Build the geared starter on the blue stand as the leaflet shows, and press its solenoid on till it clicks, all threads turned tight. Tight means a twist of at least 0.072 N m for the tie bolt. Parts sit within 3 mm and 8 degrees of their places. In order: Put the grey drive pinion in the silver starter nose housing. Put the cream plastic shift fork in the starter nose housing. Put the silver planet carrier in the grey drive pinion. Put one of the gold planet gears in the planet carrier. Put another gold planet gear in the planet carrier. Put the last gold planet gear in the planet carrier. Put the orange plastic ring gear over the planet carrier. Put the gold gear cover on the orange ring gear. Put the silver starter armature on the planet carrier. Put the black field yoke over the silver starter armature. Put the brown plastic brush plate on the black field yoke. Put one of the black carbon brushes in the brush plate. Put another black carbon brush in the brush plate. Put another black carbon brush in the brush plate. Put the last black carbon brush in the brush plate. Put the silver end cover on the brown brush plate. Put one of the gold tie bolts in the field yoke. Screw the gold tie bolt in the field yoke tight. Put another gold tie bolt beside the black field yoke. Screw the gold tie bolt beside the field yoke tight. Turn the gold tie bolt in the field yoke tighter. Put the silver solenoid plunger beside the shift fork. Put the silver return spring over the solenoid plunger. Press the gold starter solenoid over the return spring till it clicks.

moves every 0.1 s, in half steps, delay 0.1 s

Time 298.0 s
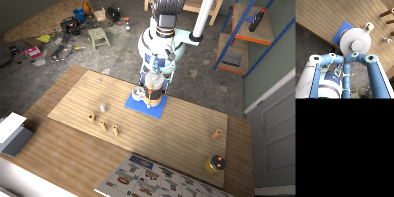C555 R518606365496599488404499528008t500488632i511502633m491510632e522493444

Rt500494500i505505499m496500500
Rt500498500i502504499m497498500
hold
R500494500m499498500
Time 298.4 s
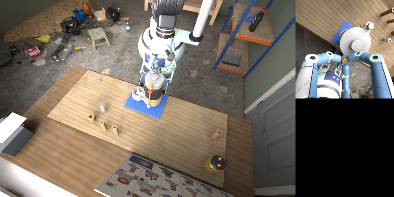C555 R518606366496599488404499528020t500481632i516507633m486511633e522493444

R500478500i499501500
R500468500
R500468500
R500476500
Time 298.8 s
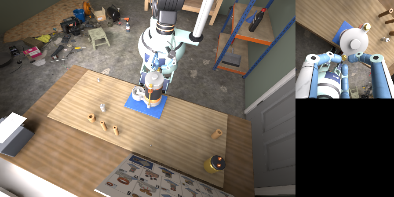C555 R518602366496599488404499528019t500482632i515509632m485509633e522493446

R500488500
hold
hold
hold
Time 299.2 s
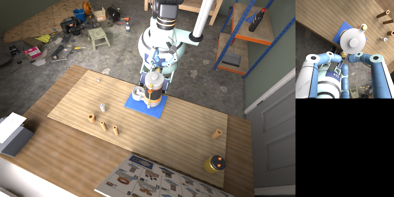C555 R518599366496599488404499528019t500482632i515509632m485509633e522492448

hold
R500484496503492501500i501500500
R500472494503480503500
R496480491504454505500
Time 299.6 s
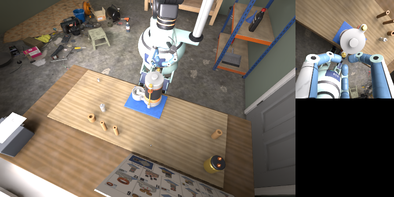C555 R518598366496599488404499527019t500482632i515509632m485509633e522492448

R494494485507426506500
R492504481507410508500
R492508481509404507500
R492508481509402505500
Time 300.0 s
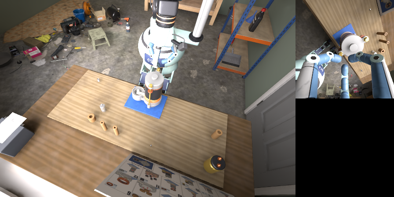C555 R517595363496600491403494477020t500482632i516509632m485509633e522493445

R492506481506402504500
R492506481506400504500
R492506481508400503500
R492508481507400501500
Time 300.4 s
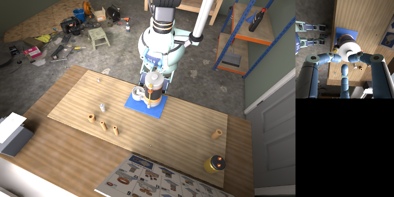C555 R516596359498600495437495423020t500482632i516509632m485509633e522494439

R492508481504400500500
R492506481504402500500
R493506483504402500500
R494506481506400498500
